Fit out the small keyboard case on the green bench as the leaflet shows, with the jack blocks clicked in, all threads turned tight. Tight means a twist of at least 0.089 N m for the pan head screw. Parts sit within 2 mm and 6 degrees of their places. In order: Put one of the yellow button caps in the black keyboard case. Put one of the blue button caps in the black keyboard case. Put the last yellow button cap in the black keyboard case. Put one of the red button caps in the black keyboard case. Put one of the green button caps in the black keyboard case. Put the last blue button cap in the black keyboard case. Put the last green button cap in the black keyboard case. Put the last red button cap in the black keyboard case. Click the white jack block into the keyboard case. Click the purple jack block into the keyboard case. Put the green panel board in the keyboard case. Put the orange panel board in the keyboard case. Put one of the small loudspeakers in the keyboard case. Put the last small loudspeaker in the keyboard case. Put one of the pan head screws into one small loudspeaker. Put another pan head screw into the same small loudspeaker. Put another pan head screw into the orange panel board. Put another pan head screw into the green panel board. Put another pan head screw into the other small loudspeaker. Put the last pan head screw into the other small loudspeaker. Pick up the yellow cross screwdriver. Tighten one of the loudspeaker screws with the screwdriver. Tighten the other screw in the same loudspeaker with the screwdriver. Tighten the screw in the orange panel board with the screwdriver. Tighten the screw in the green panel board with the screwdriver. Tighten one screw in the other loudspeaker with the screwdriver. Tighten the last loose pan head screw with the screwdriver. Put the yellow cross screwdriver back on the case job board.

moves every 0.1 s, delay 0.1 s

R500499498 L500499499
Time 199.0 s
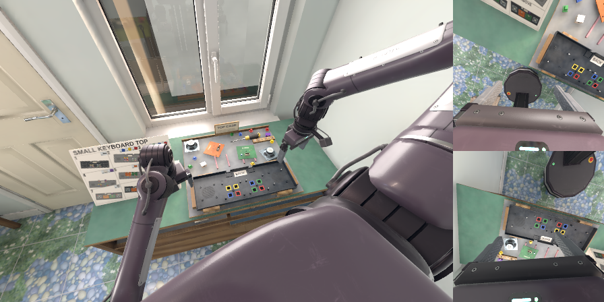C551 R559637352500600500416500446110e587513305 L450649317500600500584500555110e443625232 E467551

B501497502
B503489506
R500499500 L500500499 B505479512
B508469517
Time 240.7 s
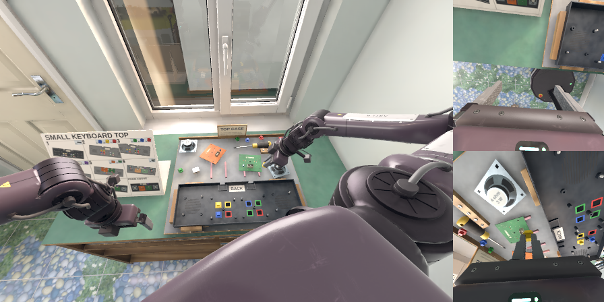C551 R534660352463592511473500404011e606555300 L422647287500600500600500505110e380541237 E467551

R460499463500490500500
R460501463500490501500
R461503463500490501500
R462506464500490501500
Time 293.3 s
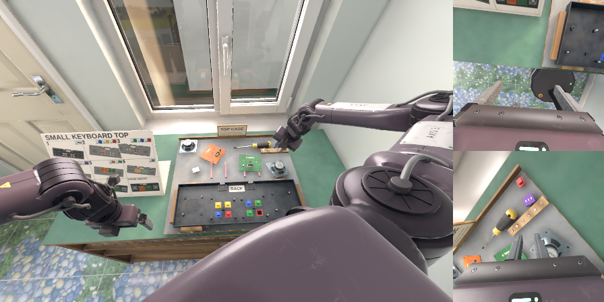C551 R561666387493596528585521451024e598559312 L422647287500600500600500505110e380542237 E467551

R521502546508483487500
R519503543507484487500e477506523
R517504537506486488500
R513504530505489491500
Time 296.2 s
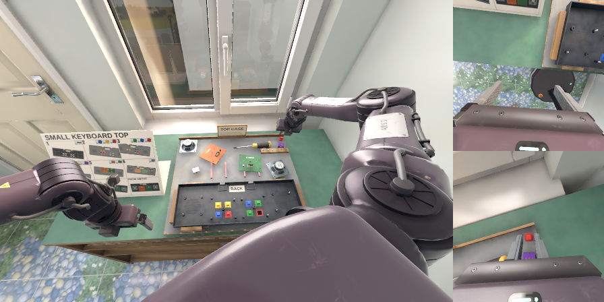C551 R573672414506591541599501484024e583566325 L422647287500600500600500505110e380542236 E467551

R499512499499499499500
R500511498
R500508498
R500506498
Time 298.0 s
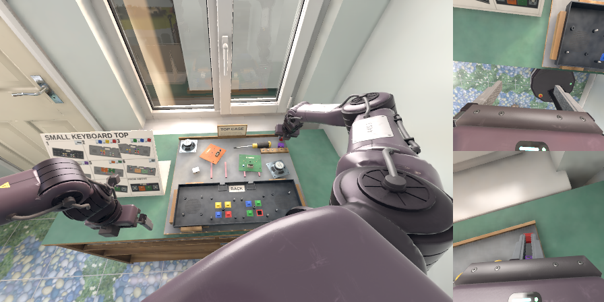C551 R573680414506591540599500485011e580569327 L422647287500600500600500505110e380542236 E467551

R498484494499498500500
R495476485498494499500
R490471475497489498500
R486472464496484498500
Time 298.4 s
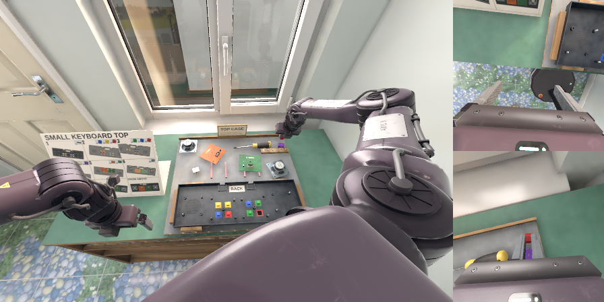C551 R571671408504592538600498495011e588563322 L422647287500600500600500505110e380541236 E467551

R482477457495480499500
R480482453494477499500
R480486452494476499500
R480489451495476499500
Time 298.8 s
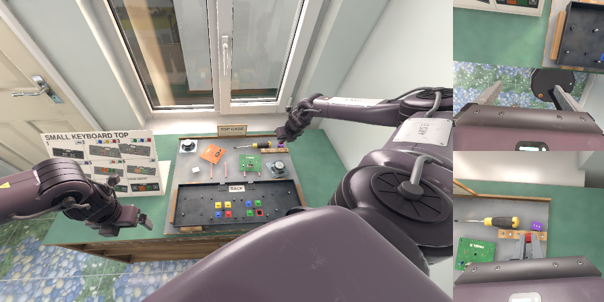C551 R563663389495595530596497528011e599558311 L422647287500600500600500505110e380542237 E467551

R479491450496476500500
R480493449496476501500
R480495449497476501500
R479497449498475501500e511498481
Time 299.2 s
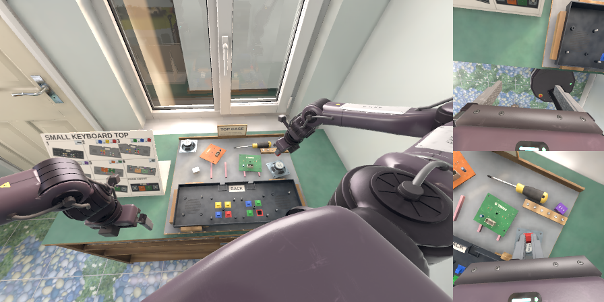C551 R554660367485596522580499560011e606556301 L422647287500600500600500505110e380542237 E467551

R479498449498475502500e509499483
R479499449498476503500e509498484
R480501449499476503500e508497486
R480503450500476504500e505497488
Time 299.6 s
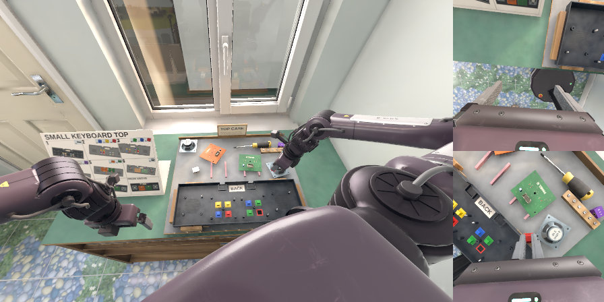C551 R545659345475596512552502585011e610555293 L422646287500600500600500505110e380541237 E467551

R479504451501476505500e504497490
R480506450502476505500e503497492
R481508452502477505500e501496497
R483510457502480505500e500498501
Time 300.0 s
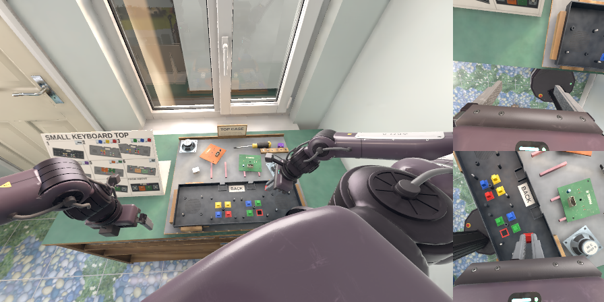C551 R536663324465594504518503598011e611553289 L422647287500600500600500505110e380542237 E467551

R485513462502483505500
R488514472502487504500
R492515480501491502500
R496513489501495501500
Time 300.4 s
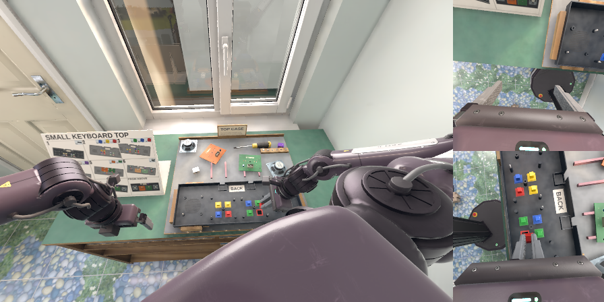C551 R531668312460592499498501600011e611553291 L422647287500600500600500505110e380542237 E467551

R498509495
R500504497
hold
R500499499500500500500
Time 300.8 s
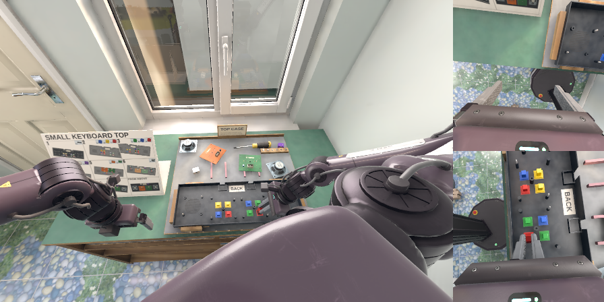C551 R530672310460591498496500600011e609554295 L422647287500600500600500505110e380542237 E467551

hold
hold
hold
hold
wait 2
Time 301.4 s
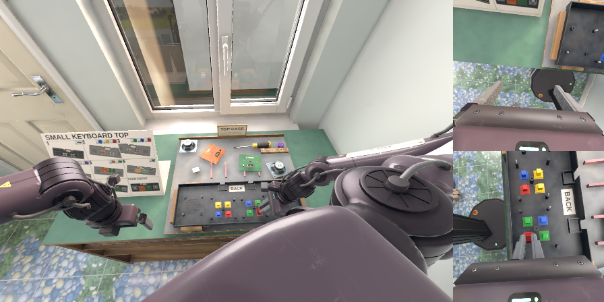C551 R530672310460591498496500600011e609554295 L422647287500600500600500505110e380542237 E467551

hold
hold
hold
hold
R500500499
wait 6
R499503499
R499507499501499501500
R500509499
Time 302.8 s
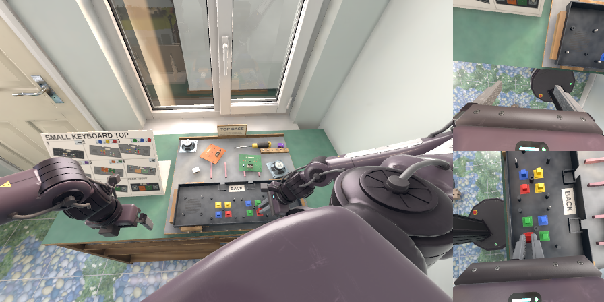C551 R530673310459591498495500600011e608555297 L422647287500600500600500505110e380542237 E467551

R500509498500500500500e494503513
R500508499e494503513
R499507499e495503510
R499505499e497504507
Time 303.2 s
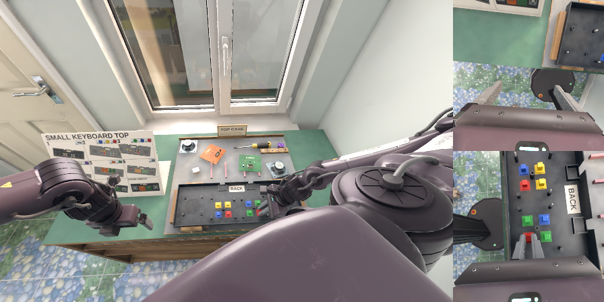C551 R530678310459591498495500600011e606556301 L422647287500600500600500505110e380542237 E467551

R500502499e497503505
hold
R500500498
hold
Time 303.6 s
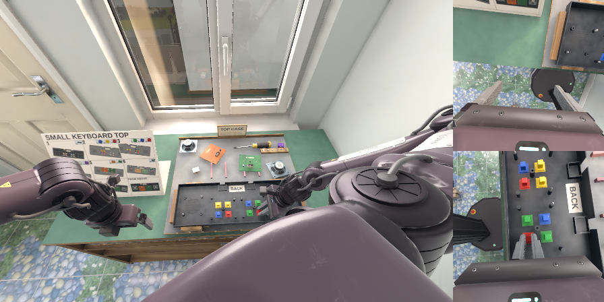C551 R530678310459591498495500600011e606556302 L422647287500600500600500505110e380542237 E467551

hold
R500500499500500500513
hold
hold
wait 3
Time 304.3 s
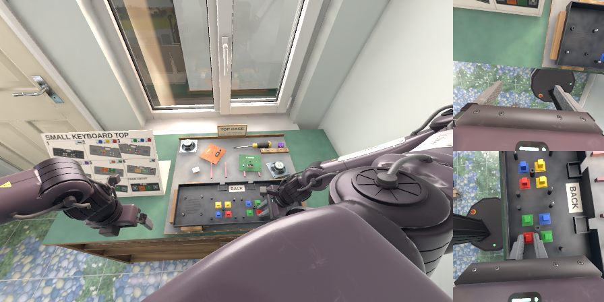C551 R530678310459591498495500600024e606556302 L422647287500600500600500505110e380542237 E467551

hold
R499499499
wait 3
R500493499
R500486499
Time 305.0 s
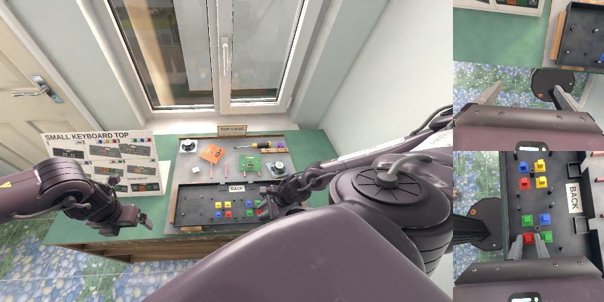C551 R530678310459591498495500600024e605556302 L422647287500600500600500505110e380542237 E467551

R498483500500501500500
R494483502499503499518
R485487510497507497500
R475491517495512495500
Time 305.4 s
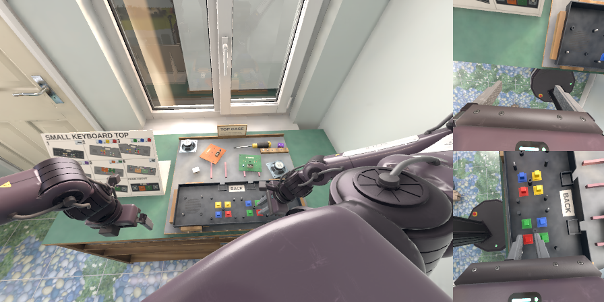C551 R526671313461592498501502600024e607555300 L422647287500600500600500505110e380542238 E467551

R467494523494516494500
R462495526494518493500
R460496527494519493500
R460497527494520493500
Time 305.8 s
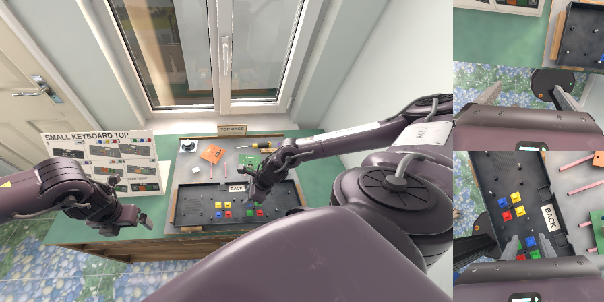C551 R511669324470595499527510596042e595562316 L422647287500600500600500505110e381542237 E467551

R460498526495521493500
R460498526495521493500e450509535
R461498527496521493500e447505531
R461499527497521493500
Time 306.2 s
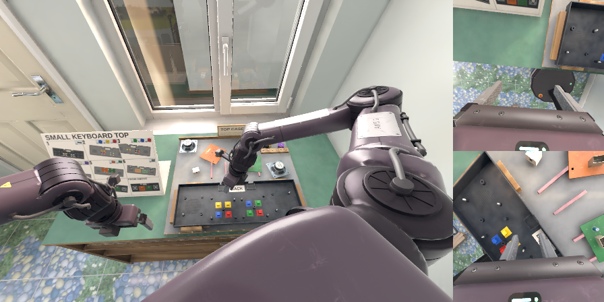C551 R494668336479598499556512582042e574566331 L422647287500600500600500505110e381542237 E467551

R460500526497521493500
R460500527497521493500
R461501527498520494500
R463502526499520494500
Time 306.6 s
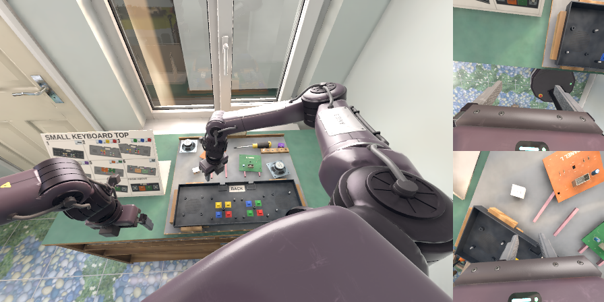C551 R476669349490599499580509560042e551570337 L422647287500600500600500505110e381541237 E467551

R466502523499518494500
R470502520500516495500
R476503517501513496500
R482504513500510497500
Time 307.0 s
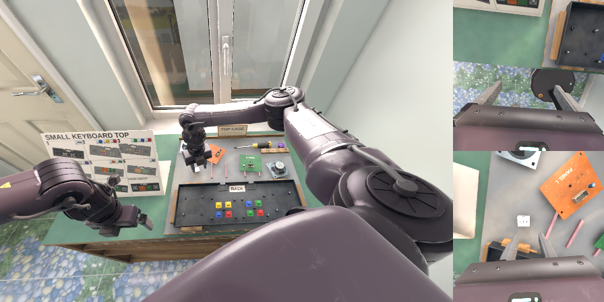C551 R463670358497600500593502538042e530572336 L422647287500600500600500505110e381541237 E467551

R489504508500506498500
R495504504501503499500
R499502501501502500500
R500500500
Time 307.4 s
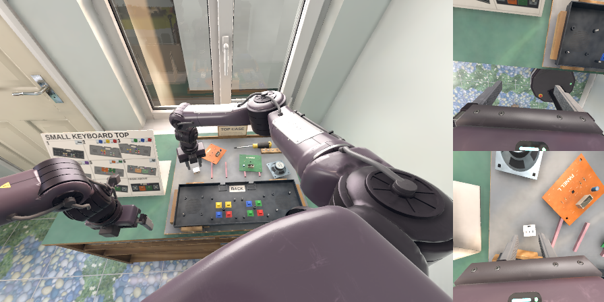C551 R460672361500600500595500531042e523574335 L422647287500600500600500505110e381541237 E467551

hold
hold
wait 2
R502499499
hold
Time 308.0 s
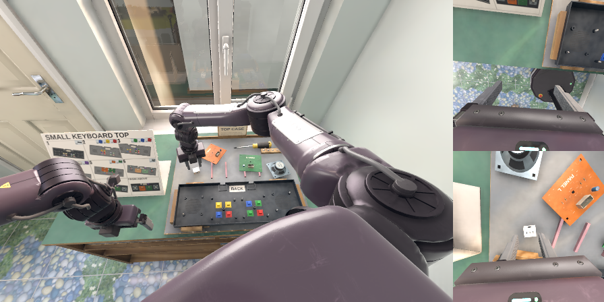C551 R459672361499600500595501531042e523574335 L422647287500600500600500505110e381541237 E467551

hold
hold
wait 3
R502504499500499500500
R502509500500498499500
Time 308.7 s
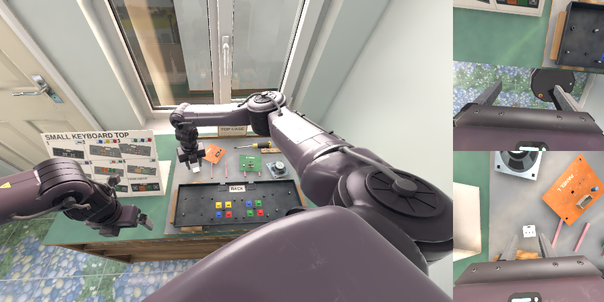C551 R460673361499600500595501532042e523574335 L422647287500600500600500505110e381542237 E467551

R502513499500498499500
R501514499
R502513500
R501510499
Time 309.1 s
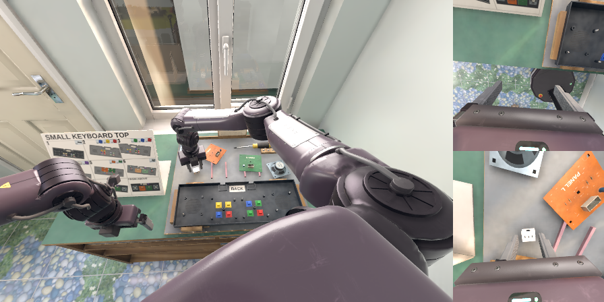C551 R460679361500600500594500534042e521577333 L422647287500600500600500505110e381541237 E467551

R501507499
R501504499
hold
R501500499
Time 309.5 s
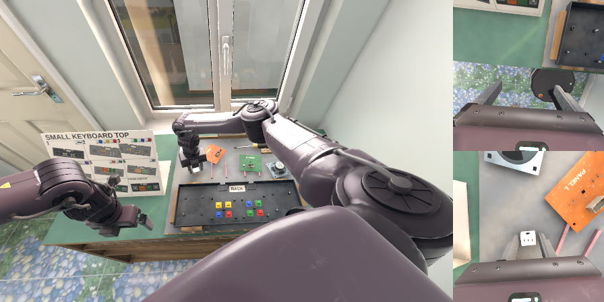C551 R460682361500600500594500534042e520578333 L422647287500600500600500505110e381541237 E467551

R501499499500500500460
R501499499500499500460
R501499499500500500460
R501499499500500500500
hold
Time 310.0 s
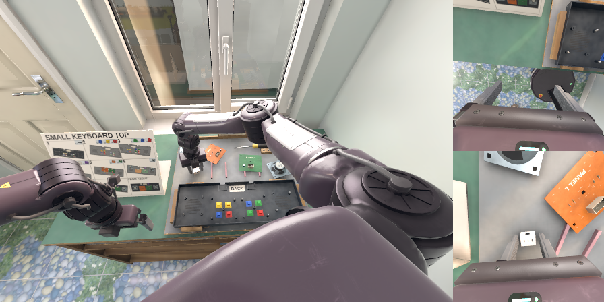C551 R460682361500600500594500534031e519578332 L422647287500600500600500505110e381541237 E467551

R501499499500500500470
hold
hold
R500499498
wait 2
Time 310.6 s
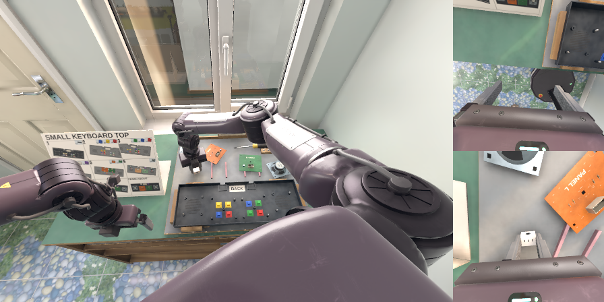C551 R460682361500600500594500534029e519578332 L422647287500600500600500505110e381541237 E467551

hold
R502492498
R504484497
R511476493500503500500
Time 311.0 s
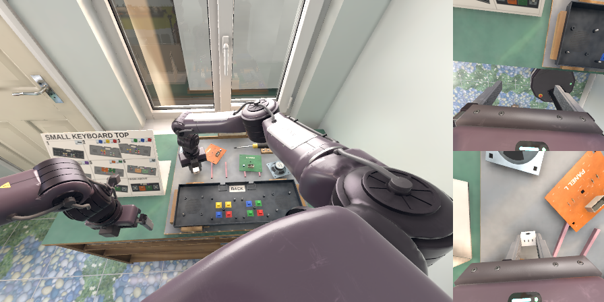C551 R461679361500600500594500534029e521577333 L422647287500600500600500505110e381541237 E467551

R519471487500505500500
R528472480500507500500
R535478474500509500500e542489507
R539486471500510500500
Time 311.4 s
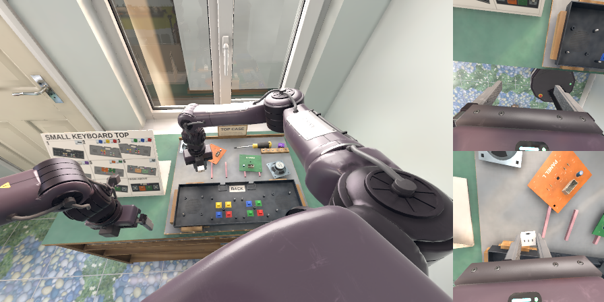C551 R472667353500600501597500524029e539571338 L422647287500600500600500505110e381541237 E467551

R540493470499510500500
R536500473499509500500
R532505476500508500500
R525508481500506500500
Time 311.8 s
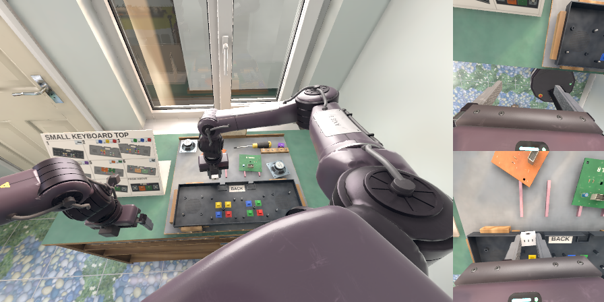C551 R487667342500600501600500510029e556571336 L422647287500600500600500505110e381541237 E467551

R517510486499504499500
R510510492500503499500
R505508496
R501504498500500500500
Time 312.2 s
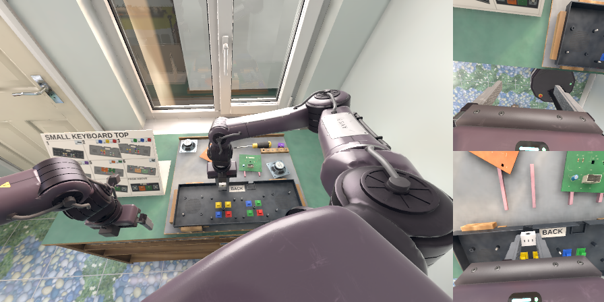C551 R493671338501600500600499505029e560573335 L422647287500600500600500505110e381541237 E467551

hold
hold
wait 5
R500503499
R500508499500500501500
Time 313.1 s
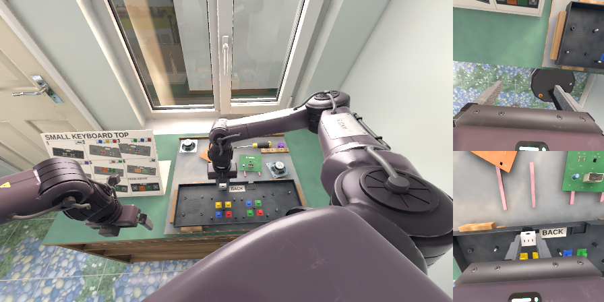C551 R492672338500600500600500505029e560573335 L422647287500600500600500505110e381541237 E467551

R500510498
R501510499
R500508500
R500507499
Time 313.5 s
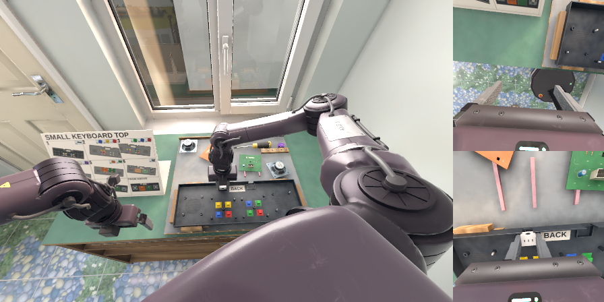C551 R492676338500600500600500505029e559575334 L422647287500600500600500505110e381541237 E467551

R500505499
R500503499
hold
hold
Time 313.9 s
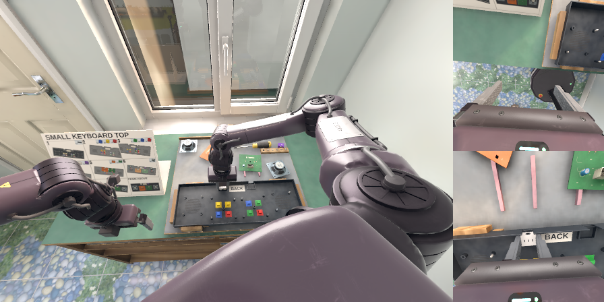C551 R492677338500600500600500505029e559576335 L422647287500600500600500505110e381542237 E467551

R501505499
R501507499
R501509499
R501511499
R501513499
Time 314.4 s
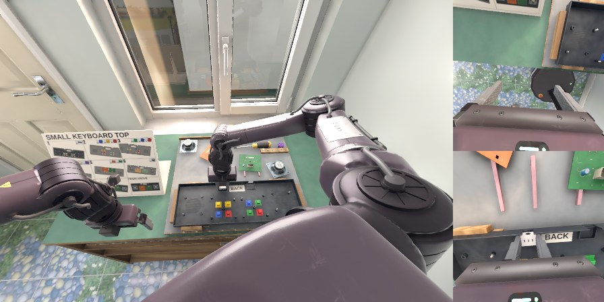C551 R492678339500600500600500505029e558576335 L422647287500600500600500505110e381542238 E467551

R501513499
hold
hold
R501510499
R501506499
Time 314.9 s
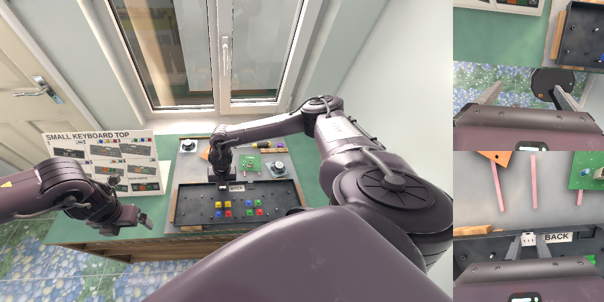C551 R492678339500600500600500505029e558576336 L422647288500600500600500505110e381542238 E467551

R501504499
R501502499
hold
hold
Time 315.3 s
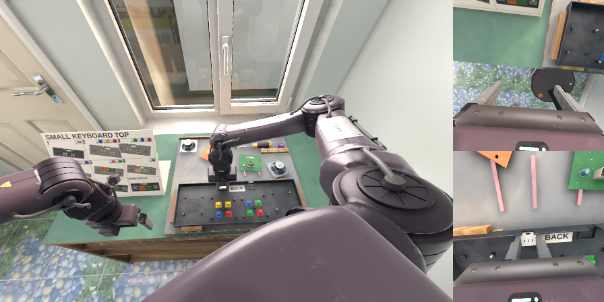C551 R492678338500600500600500505029e559576335 L422647287500600500600500505110e381541237 E467551

R500502499500500501513
hold
hold
hold
hold
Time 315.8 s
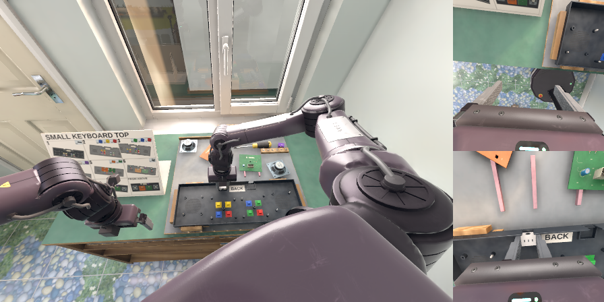C551 R492678338500600500600500505042e559576334 L422647287500600500600500505110e381541237 E467551

hold
hold
hold
hold
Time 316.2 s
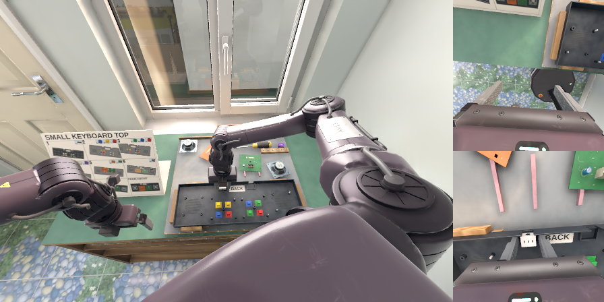C551 R492678338499600500600501505042e559576334 L422647287500600500600500505110e381541237 E467551

R501492499
R501484499
R503481502501501500500
R508482505
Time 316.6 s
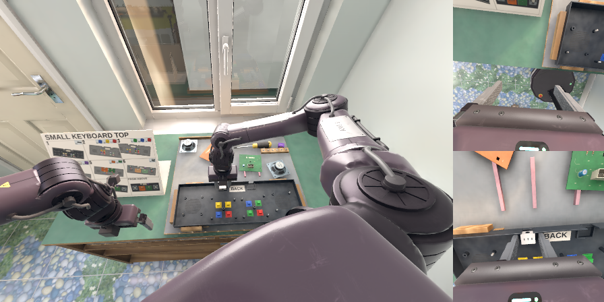C551 R492674338499600500600501505042e561574334 L422647287500600500600500505110e381541237 E467551

R518485514501502499500
R529488523502503499500e520487496
R538491529503504499500e526486493
R542493532503504500500
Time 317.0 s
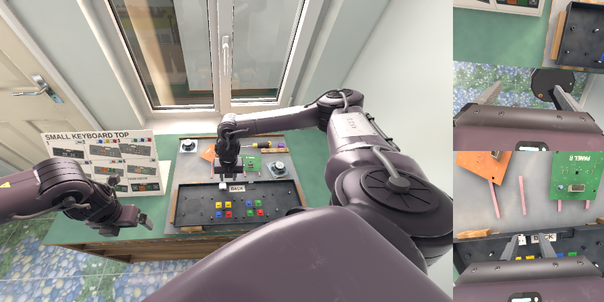C551 R502668346500600503600500501042e571568332 L422647287500600500600500505110e381541237 E467551

R543495533503504500500
R542496534504505499500
R542497533504505499500
R542498533504504499500
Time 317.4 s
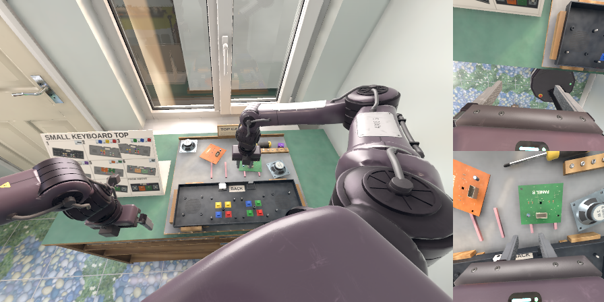C551 R521666361501600508600499494042e582565326 L422647287500600500600500505110e381541237 E467551

R542499534503504499500
R542500533503504500500
R542500533504504500500
R543501533504505500500
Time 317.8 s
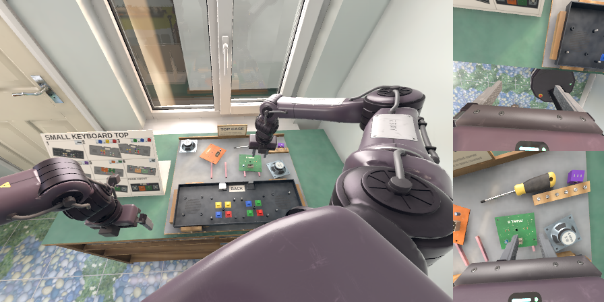C551 R540666376502599512599499488042e587563322 L422647287500600500600500505110e381541237 E467551

R543502533504505500500
R541503533504504499500e497499502
R538504530504504499500
R533505527503504500500
